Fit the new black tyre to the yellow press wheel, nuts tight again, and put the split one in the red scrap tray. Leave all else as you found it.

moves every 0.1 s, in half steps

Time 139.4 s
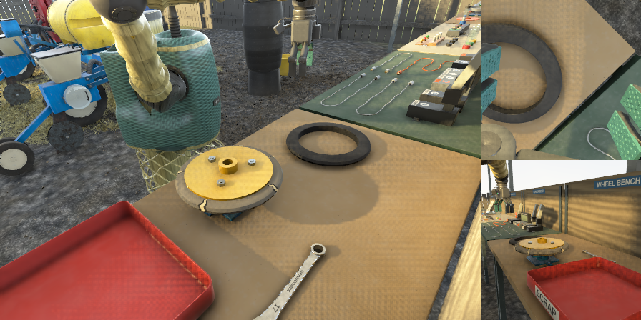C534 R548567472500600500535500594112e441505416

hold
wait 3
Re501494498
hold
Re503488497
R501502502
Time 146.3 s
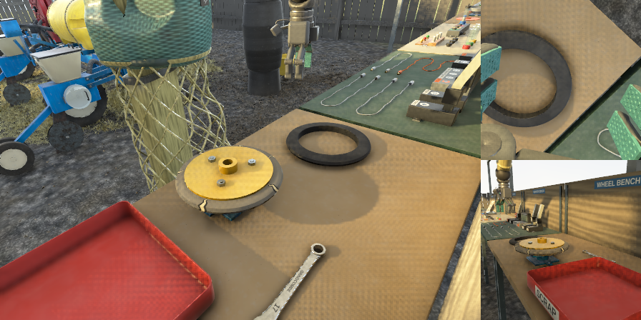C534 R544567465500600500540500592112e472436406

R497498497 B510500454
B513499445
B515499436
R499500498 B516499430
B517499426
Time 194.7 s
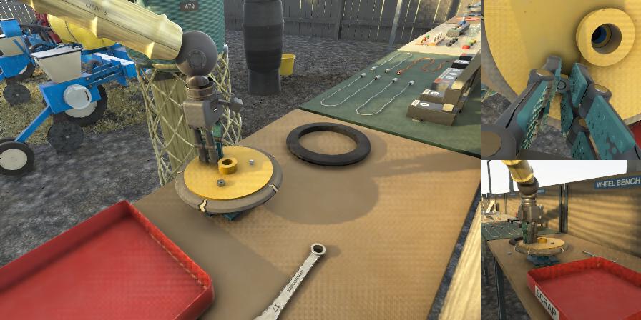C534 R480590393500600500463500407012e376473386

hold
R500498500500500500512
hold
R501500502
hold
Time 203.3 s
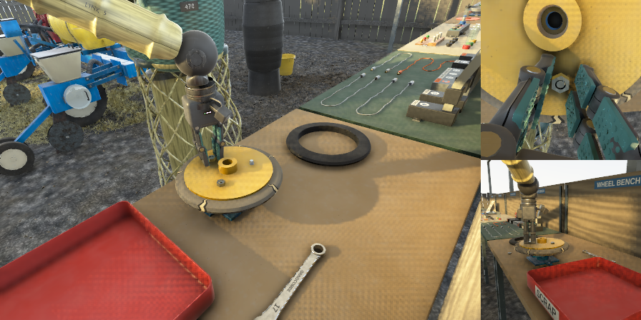C534 R480590393500600500405500468024e376473386

R502498501498602501500e496504499
R501498502500602500500
R500500500500604500500e500504500
R500500500500604500500e494510500
R502498499500602500500
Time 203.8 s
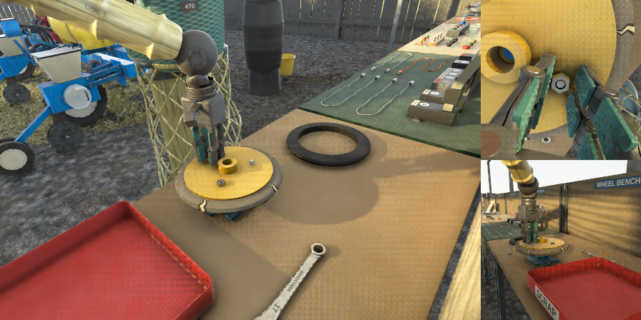C534 R480590393500600500420500559024e375475386

R500498500500602500500e498502501
R501500502498602501500e500506500
R501500502498602501500e496508499
R500500500500602500500
R500500500500604500500e500506500
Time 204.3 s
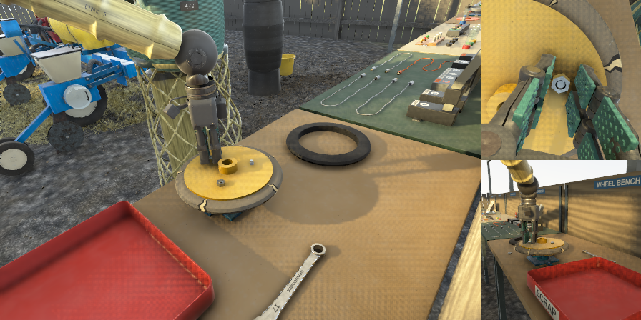C534 R480590393500600500502500600024e374476386

R500500500500604500500
R501500502500602500500e494508500
R501498502500602500500
R500500500500602500500e500508500
R502500499500602500500e494508500
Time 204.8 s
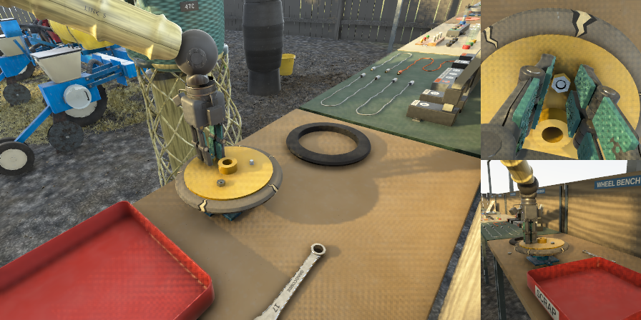C534 R480590393500600500583500555024e374477386

R500500500500602500500
R500500500500602500500e500506500
R501500502500602500500e494510500
R501500502500602500500e494512500
R502498501500602500500
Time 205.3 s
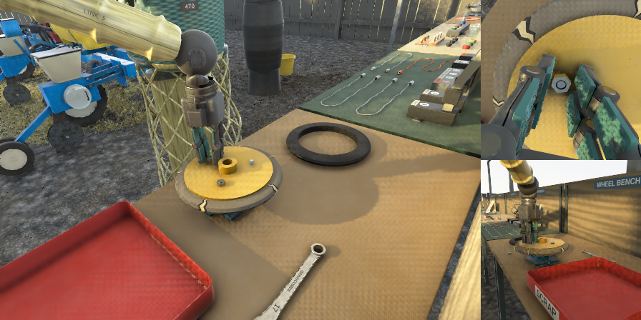C534 R480590393500600500593500464024e372479386

R500500500500602500500e500506500
R500500500500594500500
R501500502500556500500e500506500
R501500502500518500500
R500500500
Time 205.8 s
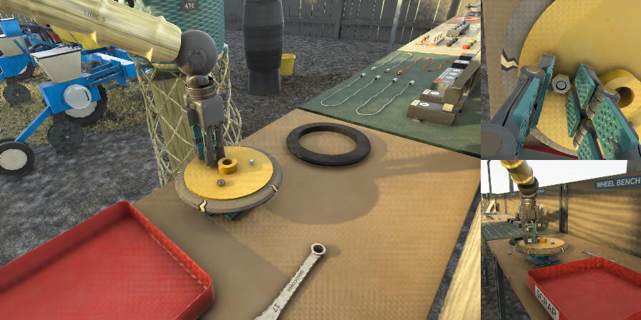C534 R480590393500600500562500421024e372480386

R500498500500500500476
hold
hold
hold
hold
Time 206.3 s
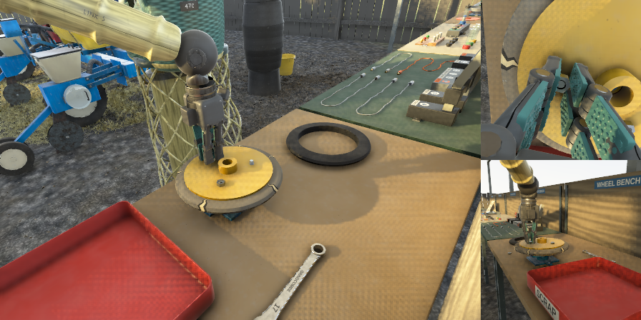C534 R480590393500600500562500421012e372480386

hold
R500500500500490500500
R500500500500454500500e500498500
R500500500500416500500e506496500
R500500500500400500500e506494500
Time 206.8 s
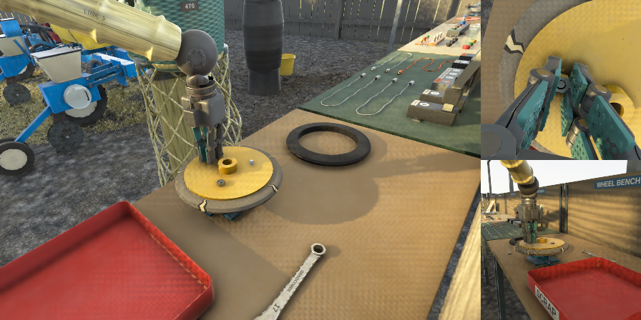C534 R480590393500600500589500454012e372479386

R500500500500398500500e500494500
R500500500500398500500
R500500500500398500500e500494500
R500500500500398500500
R500500500500396500500e500496500
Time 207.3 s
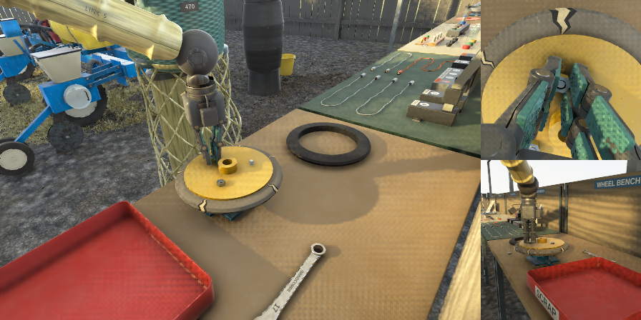C534 R480590393500600500589500546012e374477386

R500500500500396500500
R500500500502398499500e500498500
R500500500502398499500
R500500500502398499500e498498501
R500500500500398500500
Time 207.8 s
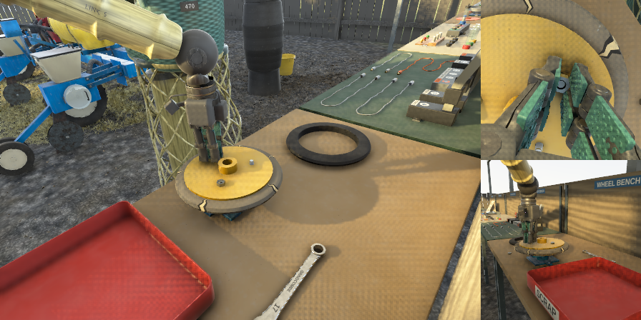C534 R480590393500600500514500599012e374476386

R500500500500398500500e500498500
R500500500502396499500
R500500500502398499500e500498500
R500500500500398500500e500500500
R500500500500398500500e500498500
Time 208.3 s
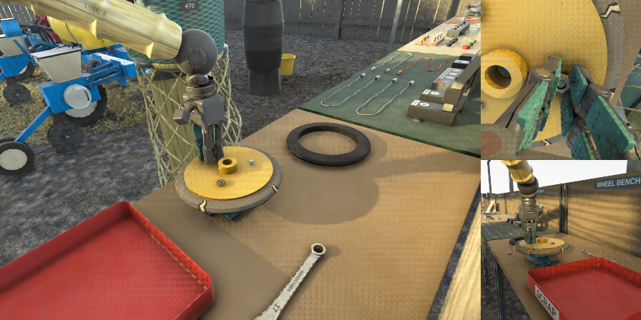C534 R480590393500600500427500568012e375475386

R500500500500396500500e504496501
R500500500500396500500e504496501
R500500500500398500500e500496500
R500500500500398500500e506496500
R500500500500398500500e506498500
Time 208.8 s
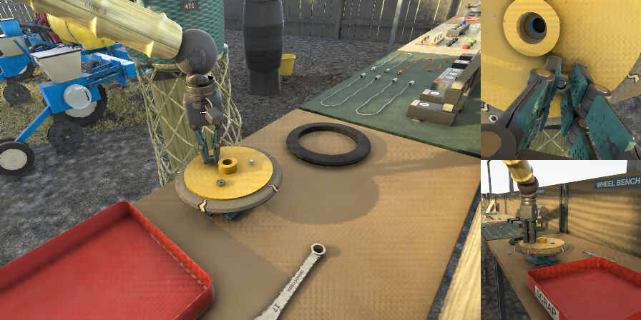C534 R480590393500600500402500479012e375474386

R500500500500398500500e500500500
R500500500500398500500
R500500500500398500500e504494501
R500500500500400500500e504498501
R500500500500432500500
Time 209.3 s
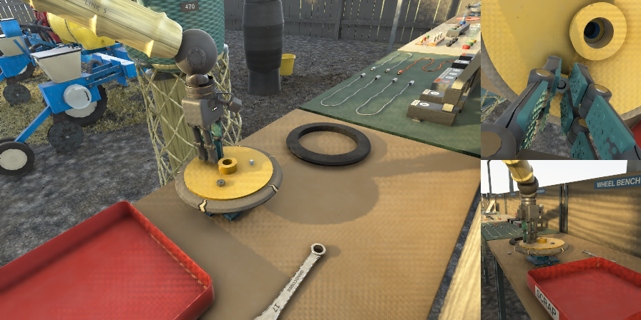C534 R480590393500600500457500410012e376473386

R500500500500472500500
hold
hold
R500500500500500500512
hold
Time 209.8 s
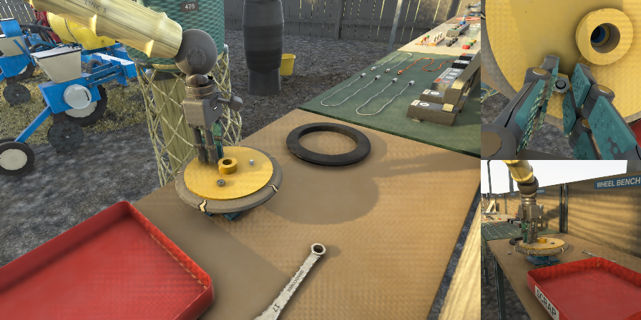C534 R480590393500600500463500407025e376472386

hold
hold
R501498502500504500500
R501498502500534500500e500504500
R501500502500574500500e496508499
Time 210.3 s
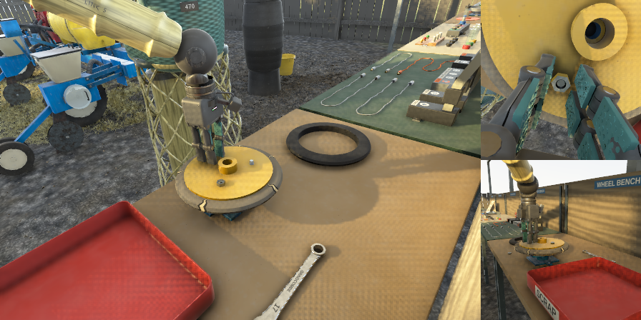C534 R480589393500600500447500415025e376472386

R500500500500598500500e502508499
R500500500501602502500e502504499
R502500499500602500500e500504500
R502500501500602500500e500504500
R501498502500602500500e500504500
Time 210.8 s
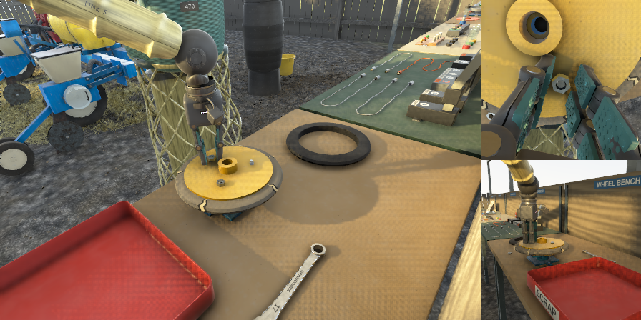C534 R480590393500600500400500494024e375474386

R500500500498602501500e496506499
R500500500498602501500
R500500500500604500500e500504500
R502498501500602500500e494506500
R501500502500602500500
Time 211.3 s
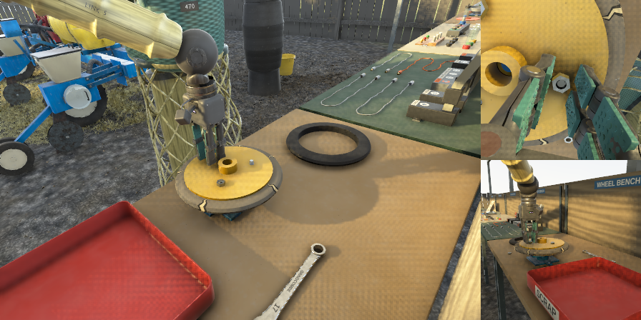C534 R481590393500600500431500572024e375475386

R500500500500602500500e500504500
R500498500500602500500e494508500
R500500500500604500500
R500500500500604500500e500506500
R501500502500602500500e500508500
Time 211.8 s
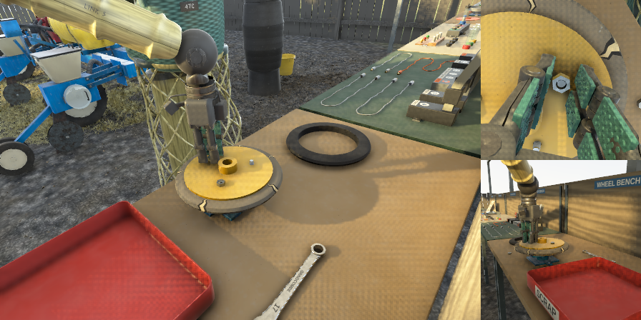C534 R480590393500600500529500596024e374476386

R501500502500602500500e494508500
R500500500500602500500
R500500500500602500500e500506500
R500498500500602500500e498508501
R501500502500602500500e494508500
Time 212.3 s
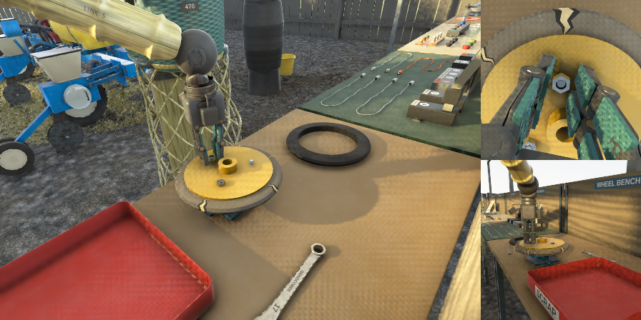C534 R480590393500600500595500532024e373477386

R501500502500602500500e500508500
R501500502500602500500e500506500
R502498499500604500500e500506500
R502498499500604500500e500506500
R500500500500602500500e500508500
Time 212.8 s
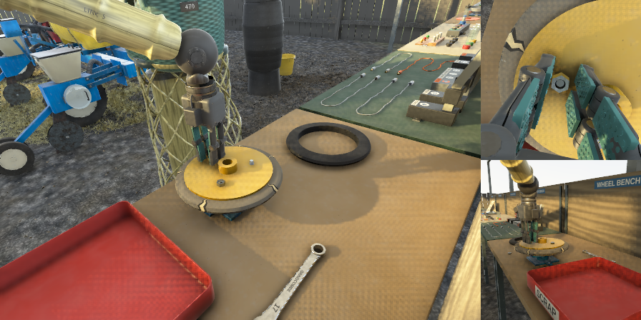C534 R481590393500600500580500440024e373479386

R501500502500578500500
R501500502500538500500
hold
hold
R500500500500500500476
hold
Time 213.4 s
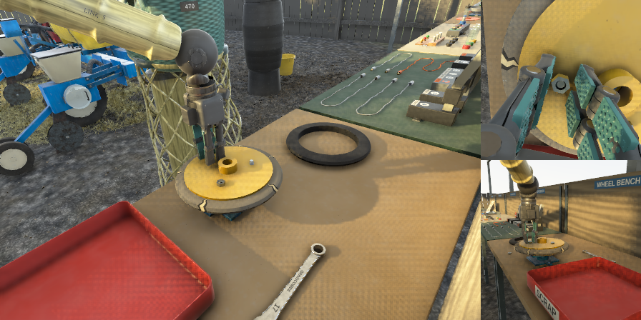C534 R480590393500600500562500421024e372479386

hold
hold
hold
hold
R500498500500476500500e500504500
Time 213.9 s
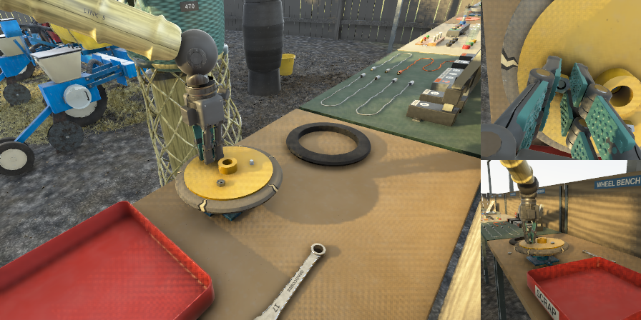C534 R480590393500600500562500421012e372479386

R500498500500436500500
R500498500500408500500e500496500
R500498500500398500500
R500498500500398500500e504494501
R500498500500398500500e504496501
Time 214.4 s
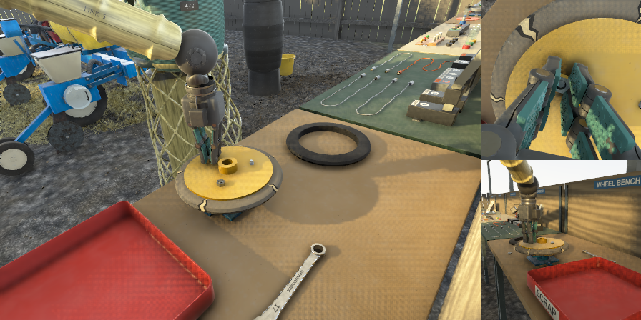C534 R480590393500600500599500488012e373478386

R500498500500398500500e500496500
R500498500500398500500
R500498500500398500500e504494501
R500498500500398500500e504498501
R500498500500398500500e504498501
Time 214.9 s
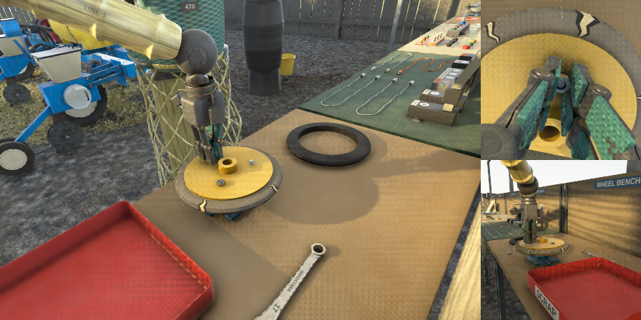C534 R480590393500600500574500568012e373477386

R500498500501396502500e502494499
R500498500501396502500
R500498500500398500500e506494500
R500498500500398500500e504498501
R500498500501398502500e502498499
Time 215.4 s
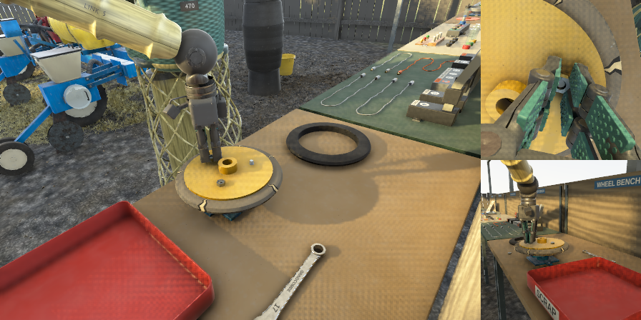C534 R480590393500600500478500597012e374475386

R500498500500398500500
R500498500500398500500e504494501
R500498500501398502500e506494500
R500498500500396500500e500500500
R500498500500396500500
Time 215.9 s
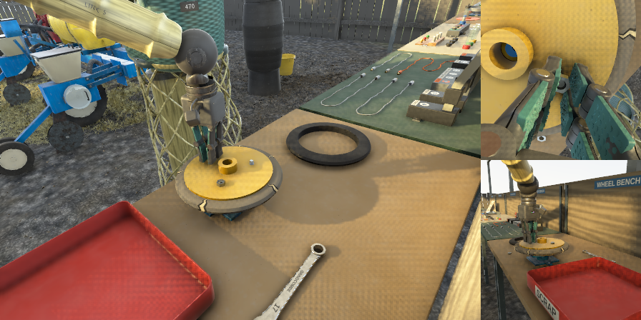C534 R480590393500600500407500538012e375474386

R500498500500398500500e504494501
R500498500500398500500e504498501
R500498500500398500500e500500500
R500498500500398500500
R500498500500396500500e504496501
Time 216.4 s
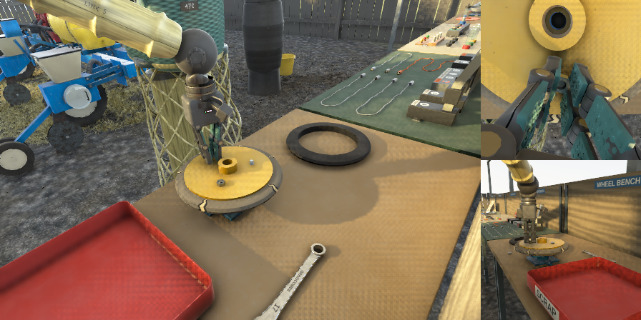C534 R480590393500600500416500446012e376473386

R500498500500396500500e498498501
R500498500500410500500
R500498500500448500500
hold
hold
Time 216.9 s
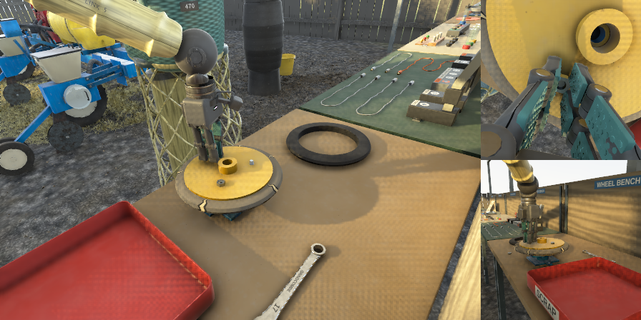C534 R480589393500600500463500407012e376472386

hold
hold
R500498500500500500512
hold
hold
R501500502
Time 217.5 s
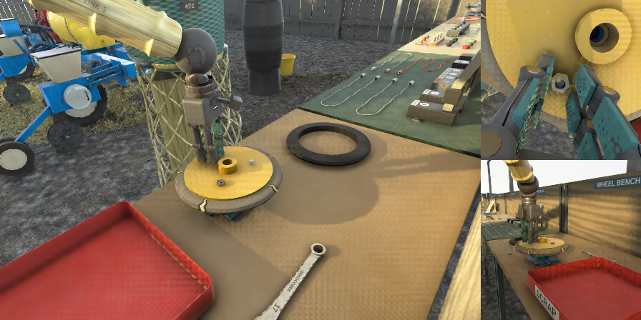C534 R480589393500600500463500407024e376472386

R501500502500514500500e500508500
R501500502500552500500
R501500502500586500500e496508499
R500500500500600500500
R500500500500602500500e500504500
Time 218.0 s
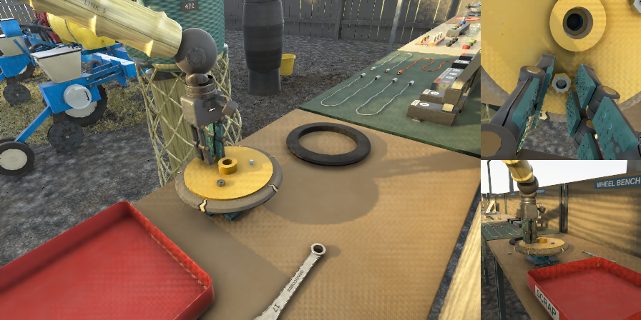C534 R480589393500600500420500439025e375473386

R502498499500602500500e500506500
R501500502500602500500e500504500
R501500502500602500500e500504500
R501500502500602500500e500504500
R500498500500604500500e500506500
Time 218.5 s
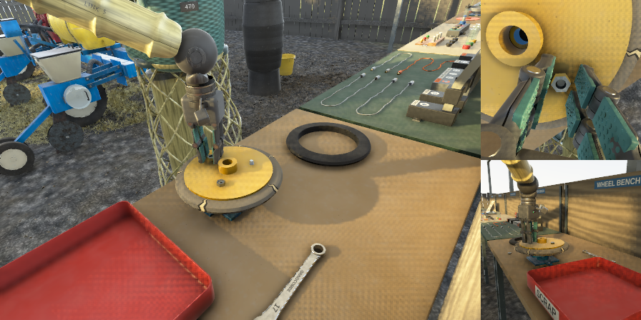C534 R480589393500600500402500521024e375474386

R500498500500602500500e500506500
R500500500500602500500e500506500
R500500500500602500500e500506500
R502500499500602500500e500506500
R500500500500602500500e500506500
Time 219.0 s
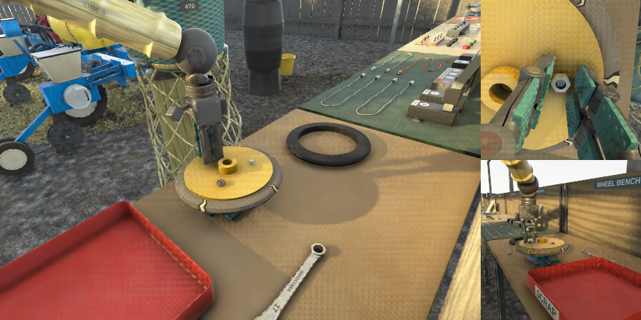C534 R480589393500600500470500595024e374475386

R501500502500604500500e500506500
R500498500500604500500e500504500
R500500500500602500500e500506500
R500498500500602500500e500506500
R501500502500602500500e500508500
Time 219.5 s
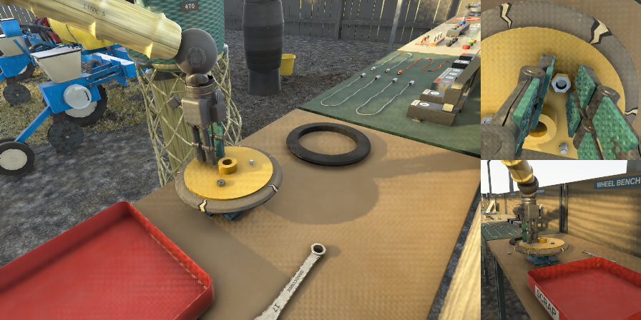C534 R480589393500600500561500579024e374476386

R501500502500602500500e500506500
R501500502500602500500e500506500
R500498500500602500500e500506500
R500500500500602500500e500508500
R500500500500604500500e500508500
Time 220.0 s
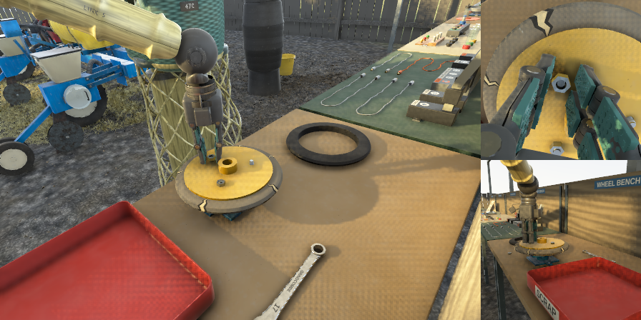C534 R480589393500600500600500496024e373478386

R501500502500602500500e500508500
R501498502500602500500e498506501
R501500502500598500500
R500500500500564500500e500504500
R502498499500524500500
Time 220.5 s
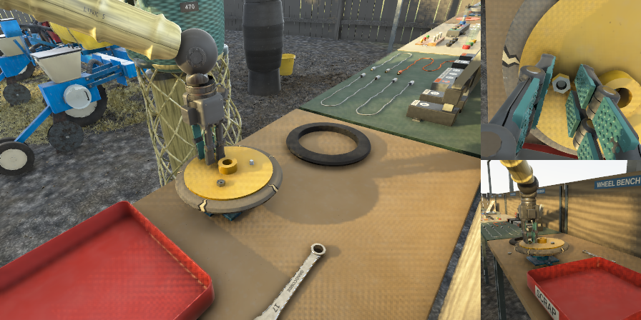C534 R480589393500600500563500423024e372479386

hold
R501500502500500500476
hold
hold
hold
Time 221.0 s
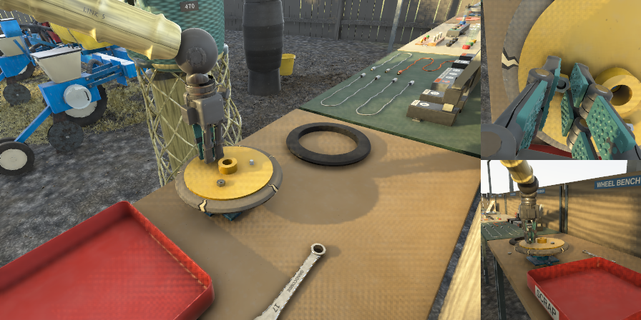C534 R480589393500600500562500421013e372479386

hold
hold
R500500500500496500500
R500500500500460500500e500500500
R500500500500420500500
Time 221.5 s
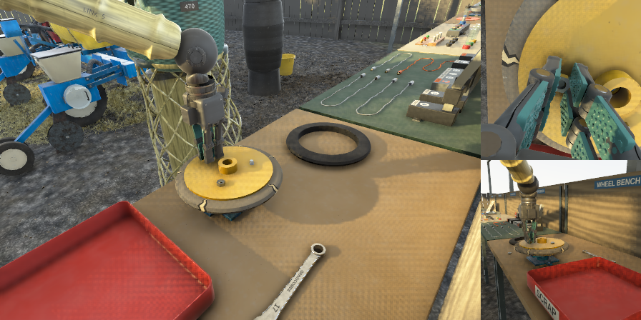C534 R480589393500600500571500429012e372479386

R500500500500400500500e500494500
R500500500500396500500
R500500500500396500500e500496500
R500500500500396500500
R500500500500396500500e500498500
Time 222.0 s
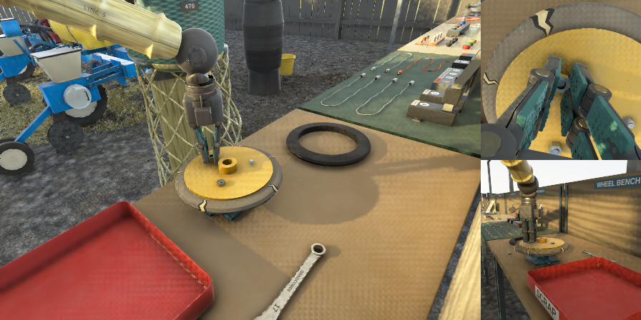C534 R480589393500600500599500517012e373477386

R500500500500396500500
R500500500500396500500e500498500
R500500500500396500500
R500500500502396499500e498496501
R500500500500396500500e498498501
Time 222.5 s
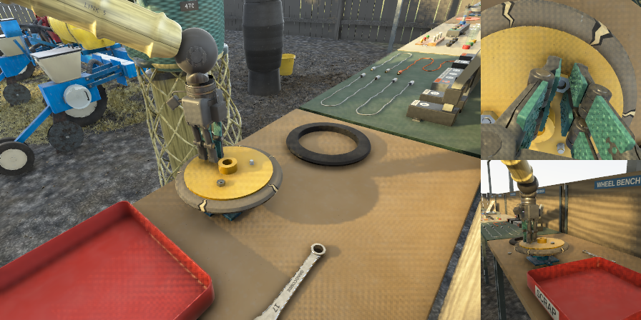C534 R480589393500600500542500591012e374476386

R500500500500396500500e500500500
R500500500500396500500
R500500500500396500500e506494500
R500500500501396502500e500498500
R500500500500396500500
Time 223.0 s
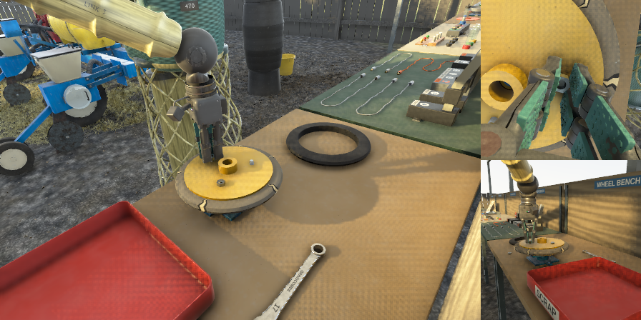C534 R480589393500600500448500586012e374475386

R500500500500396500500e500496500
R500500500501396502500e502498499
R500500500501396502500
R500500500500394500500e506498500
R500500500500394500500e500500500
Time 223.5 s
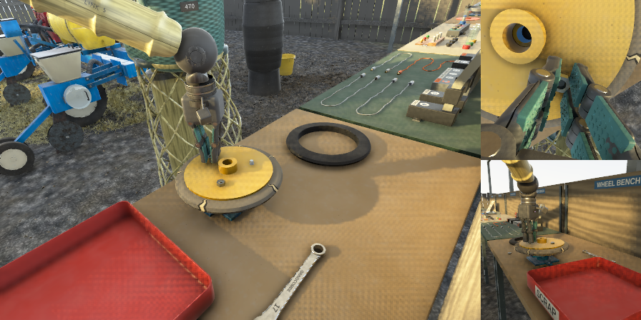C534 R480589393500600500400500505012e375473386

R500500500501396502500e502498499
R500498500501402502500
R500496500500436500500
R501492502500474500500e498500501
R501492502e498500501
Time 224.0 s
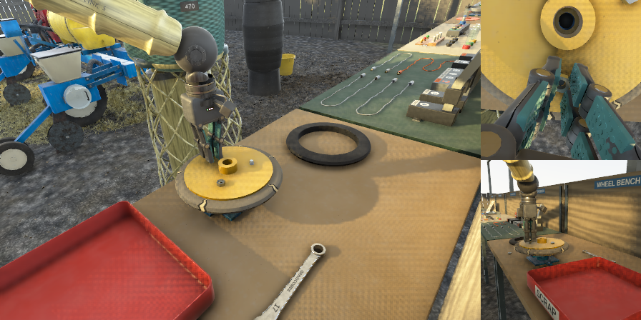C534 R480588393500600500419500441012e375472386

Re500502500
hold
hold
R504480507500506500500
R510462518500516500500
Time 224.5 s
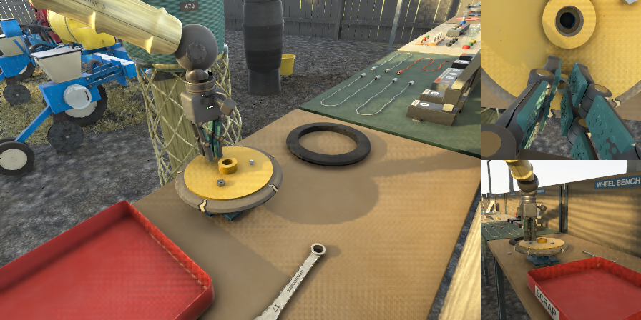C534 R481586394500600500418500442012e375472386

R523466541500536500500
R535484567500554500500e541490496
R545496580500566500500e556500493
R547500586500572500500e565504493
R547500586500576500500e569504494
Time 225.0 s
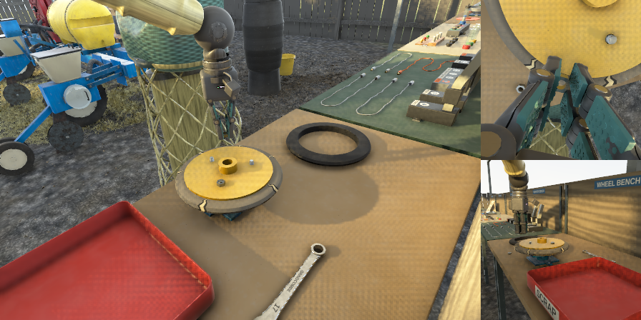C534 R490582411500600500401500489012e386468385

R546502589500576500500e572506495
R548504588500574500500e574508496
R547508586502574499500e577514500
R544524583502572499500e577528500
R539546574500562500500e580542501
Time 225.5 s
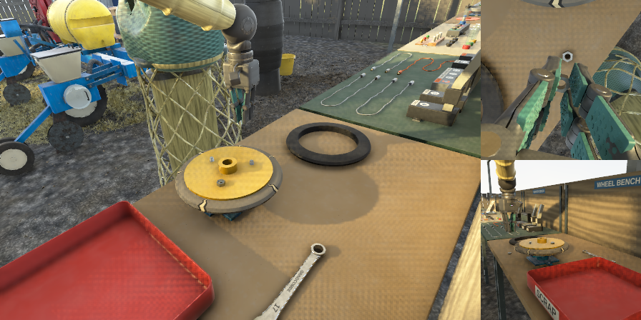C534 R502585434500600500416500555012e408472384

R527572548500542500500e563554500
R513588523499522498500e539564499
R502590508e520566498
R498578501e515554500
R498558499e506544500
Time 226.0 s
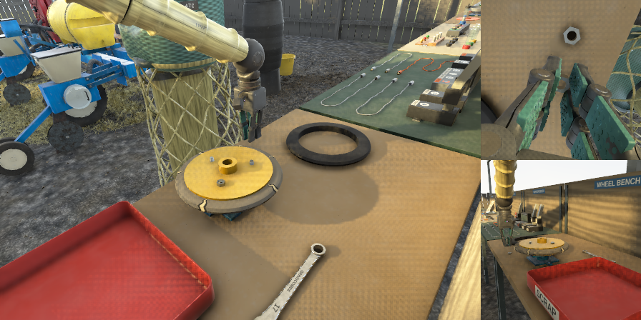C534 R506606441500600500429500571012e419488384

R500538500500500500500e504528499
R500526500
R500516500
R500508500
hold
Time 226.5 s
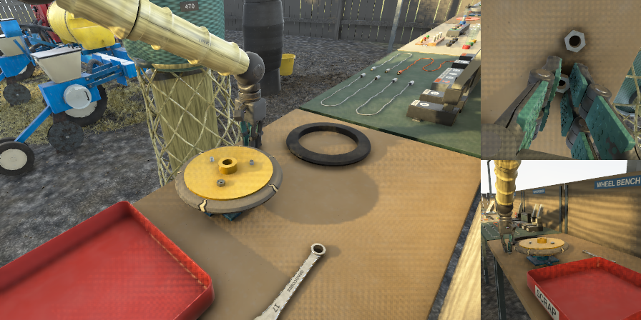C534 R506612441500600500429500571012e420492385

hold
R500502500500500500512
R500496500
R500472500
R500444500e487462498
